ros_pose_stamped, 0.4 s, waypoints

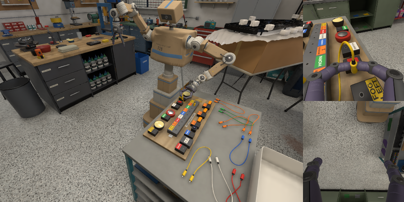R 430 -291 1222, 2 0 -100, 0 100 0, 126, tips 0 -74 146, 0 74 147. L 387 382 902, 88 -20 -43, -23 -97 -2, 8, tips 0 13 130, 0 -11 130. Base. Camera 1253 746 1551, -63 -50 -60, -62 78 0
right_pose: {position: {x: 0.4300, y: -0.2907, z: 1.2218}, orientation: {x: 0.001, y: 1.000, z: -0.001, w: 0.011}}
right_gripper: {position: 0.1261}
right_thumb: {thumb_x: 0.0000, thumb_y: -0.0744, thumb_z: 0.1461}
right_index: {index_x: 0.0000, index_y: 0.0737, index_z: 0.1467}
left_pose: {position: {x: 0.3869, y: 0.3824, z: 0.9024}, orientation: {x: 0.839, y: -0.101, z: 0.533, w: 0.055}}
left_gripper: {position: 0.0076}
left_thumb: {thumb_x: 0.0000, thumb_y: 0.0129, thumb_z: 0.1298}
left_index: {index_x: 0.0000, index_y: -0.0113, index_z: 0.1303}
base: {forward: 0.0000, left: 0.0000, turn_left: 0.000}

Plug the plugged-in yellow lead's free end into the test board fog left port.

right_pose: {position: {x: 0.4299, y: -0.2907, z: 1.2217}, orientation: {x: 0.001, y: 1.000, z: -0.001, w: 0.011}}
right_index: {index_x: 0.0000, index_y: 0.0736, index_z: 0.1467}
left_pose: {position: {x: 0.3867, y: 0.3826, z: 0.8963}, orientation: {x: 0.839, y: -0.101, z: 0.532, w: 0.054}}
left_gripper: {position: 0.0000}
left_thumb: {thumb_x: 0.0000, thumb_y: 0.0036, thumb_z: 0.1246}
left_index: {index_x: 0.0000, index_y: 0.0046, index_z: 0.1202}
